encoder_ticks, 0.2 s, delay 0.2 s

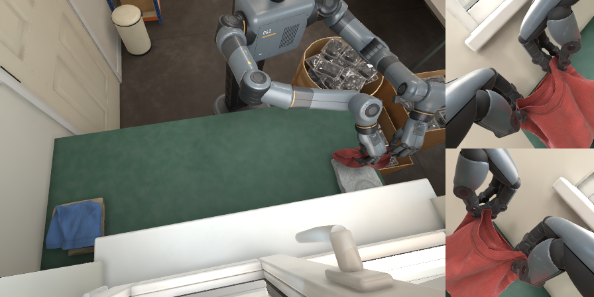R joints 92 30 -81 81 58 -64 70, 696 81 181, 9 2 -100, 98 17 9, 0, tips 18 41 122, 24 57 125, 6 58 126, -13 49 121. L joints 53 44 -25 86 64 -73 1, 714 190 183, 8 -7 -99, -83 55 -10, 0, tips 17 -45 120, 25 -59 125, 6 -56 124, -13 -50 121. Torso joints 550. Base. Camera 764 -529 974, -34 15 -93, 39 92 1
3098,2392,1124,2966,2705,1320,2842,0,18,41,122,24,57,125,6,58,126,-13,49,121,2656,2552,1760,3025,2773,1214,2056,0,17,-45,120,25,-59,125,6,-56,124,-13,-50,121,550,0,0,2048

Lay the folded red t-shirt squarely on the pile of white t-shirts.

3100,2364,1104,2890,2723,1361,2808,0,22,71,106,22,33,114,6,44,118,-13,49,121,2694,2518,1734,2940,2765,1239,2023,1,21,-70,106,23,-36,115,6,-47,119,-13,-50,121,549,0,0,2048
